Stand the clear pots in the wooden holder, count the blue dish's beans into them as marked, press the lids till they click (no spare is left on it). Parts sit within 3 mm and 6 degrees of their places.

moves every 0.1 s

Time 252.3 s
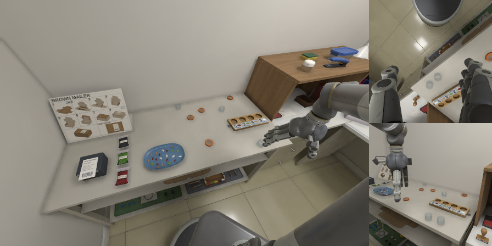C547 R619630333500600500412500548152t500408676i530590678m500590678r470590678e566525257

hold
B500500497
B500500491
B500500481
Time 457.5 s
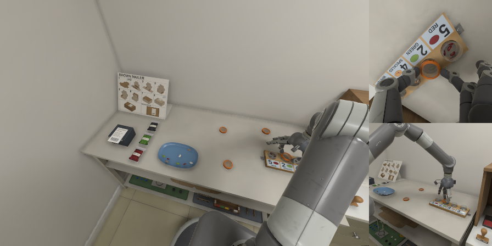C547 R651674347500600501450499587049t500463676i530611667m500535678r470611668e587552294

Rt500499500i500500499m500501500
R500499500t500498500i500501500m500502500
R500493500t500496500m500503500
R499488501t500495500m500504500
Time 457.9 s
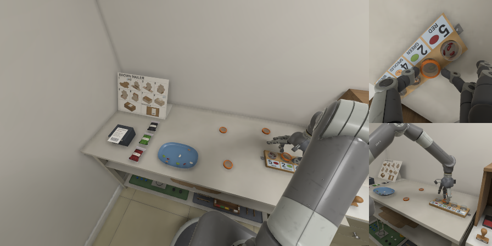C547 R651672347500600501450499587054t500460676i530612667m500537678r470611668e587551293

R496487506501500501500t500494500i500505496m500505500r500506495
R493490512502500501500t500496500i500509493r500510492e495498501
R490494517503500502500i500510492r500511492e495501504
R488498518503500502500i500508494r500508494e498503504
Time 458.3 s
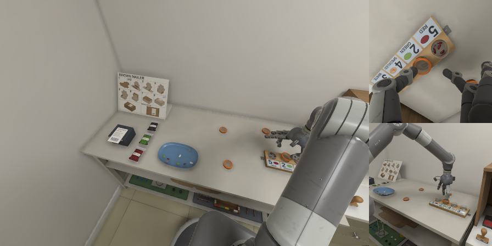C547 R647668353498600504451495587062t500456676i530621660m500541678r470621660e585550293

R492503514502500501500m500501500r500504496
R495507509501500501500i500503498r500502498
R497508504r500501499
R499508501
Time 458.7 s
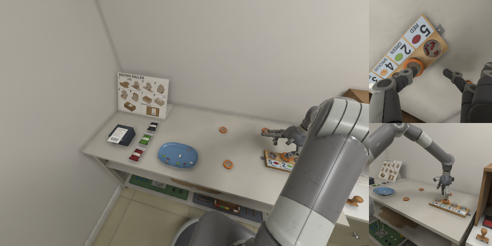C547 R645671357497600505451494587063t500456676i530623658m500542678r470622660e585552295

R500507500i500501499r500505496
R500509500i500502498r500503497
R500512500
R500514500
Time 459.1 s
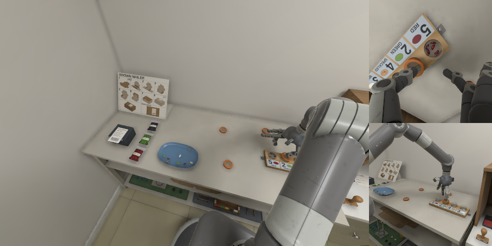C547 R646671357498600504451495587062t500457675i530623659m500542678r470625657e585552296

R499514500i500503497
hold
R500513500503499502500t500498501
hold
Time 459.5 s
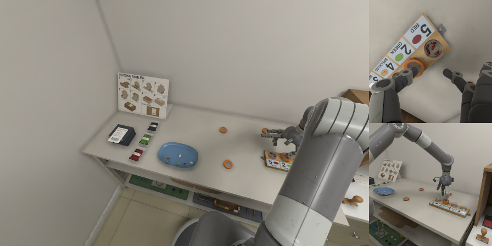C547 R646672357499600504451496587062t500457675i530623659m500542678r470625657e585553297

Rt500498502
R500511500
R500507500t500497502
R500503500
R500498500
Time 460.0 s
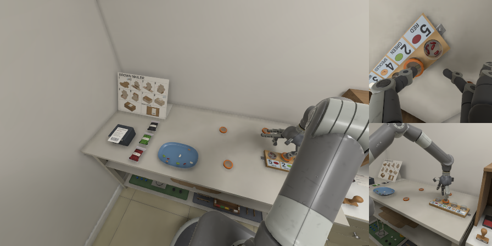C547 R645671357498600504450496587063t500456676i530623659m500542678r470625657e585552296

R499494500
R491492505t500499501
R481492512t500501500
R469494520500500500500t500502499
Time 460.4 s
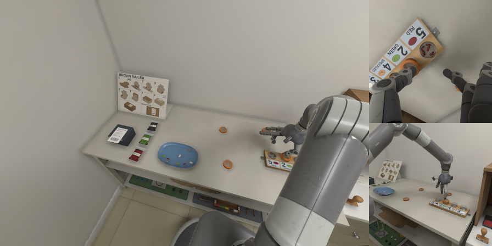C547 R641668359497600506450493586065t500454677i530623659m500542678r470625657e583550295

R462494525499500500500
R458495528499500499500
R457498529499500499500e475501513
R456500529
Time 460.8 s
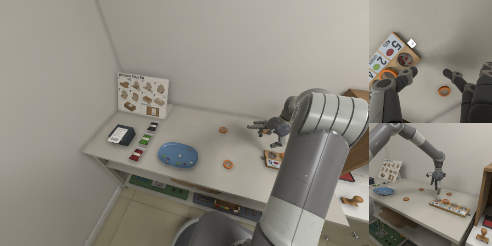C547 R626667370498600505450495587063t500456676i530623659m500542678r470625657e573550299

R456500529499500500500
R457500529499500499500
R456500529499500499500
R456500529499499500500
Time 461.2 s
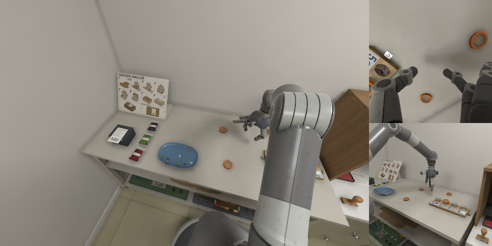C547 R604667384499600503451497587063t500456676i530623659m500542678r470625657e564553304

R457500529499499500500
R456501529499500500500
R455501529
R456505528499500499500e478518516
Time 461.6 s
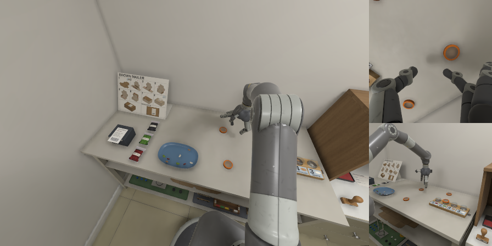C547 R584667397499600501450498587063t500456676i530623659m500542678r470625657e556558310

R460512526e479523518
R469524521e486524517
R481532513
R492530506
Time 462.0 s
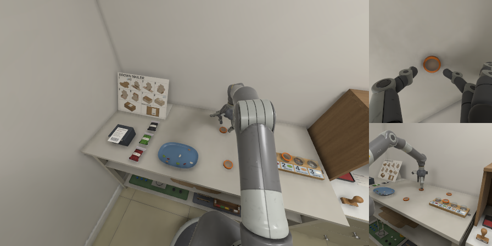C547 R571676406500600500450500587063t500456676i530623659m500542678r470625657e549568318

R497523502
R500511500
R501503499
hold
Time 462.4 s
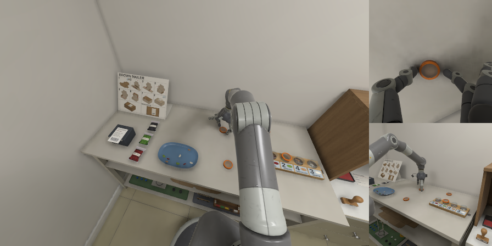C547 R570682407500600500450500587063t500456676i530623659m500542678r470625657e549571319

R500500500
Rt500504500i500502498m500496500
R501501500t500505500m500495500
R501502499t500505500m500495500
Rt500505500m500495500
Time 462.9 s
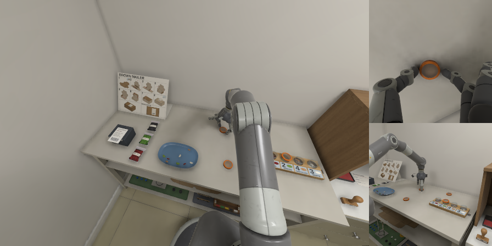C547 R570683407500600501450500587056t500459676i530622660m500538678r470625657e549571319

Rt500505500m500495500
Rt500505500m500495500
Rt500505500m500495500
R500501500t500502499i500502498m500496499r500498502
R500499500t500502499i500499500r500493506
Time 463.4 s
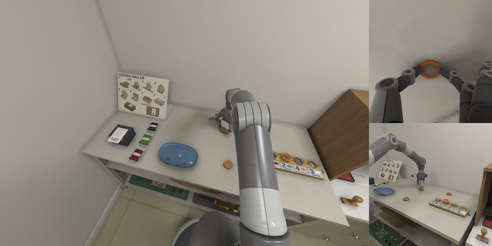C547 R570682406500600500450500587049t500462676i530621661m500535678r470624657e549571319

R500493500t500503499i500498502m500494499r500493506
R500487500i500498501r500492506
R500483500m500495499r500493505
R500484500i500500499r500494505
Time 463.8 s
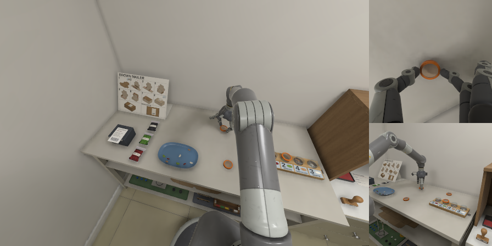C547 R570677406500600501450499587049t500462676i530614666m500534678r470615665e549569318

R500489500
R500496499499500500500
Ri500505496r500501499
R500501500
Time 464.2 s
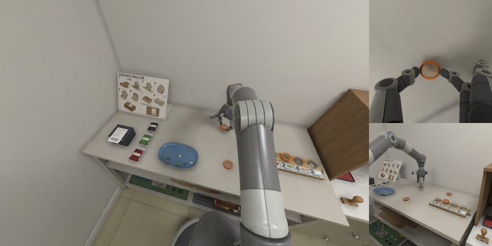C547 R570675406500600500450500587049t500462676i530612668m500534678r470613667e549568317

R500498500
R501490499r500499500
R505481496
R517479486501500500500r500497502
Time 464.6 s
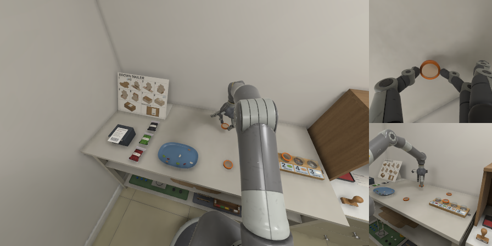C547 R572670405500600500450500587049t500462676i530612667m500534678r470612667e549566316

R529482475
R538489468501500501500
R541496465501500501500e515477480
R542500464501500501500e515481482
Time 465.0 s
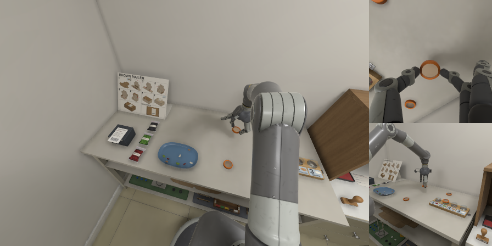C547 R588666391499600502450497586049t500462676i530612667m500534678r470611668e555555308

R541500464
R542499464501500500500
R542499465501500500500
R542500464501500501500
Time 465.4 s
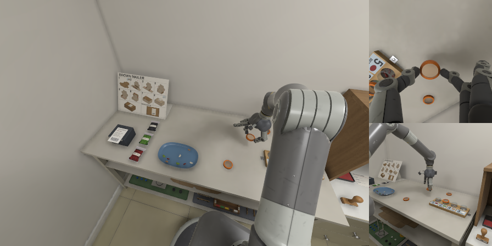C547 R607666375498600505450495586049t500462676i530612667m500534678r470611668e563548299

R542500464501500501500
R542500464
R541500465501500500500
R539503467
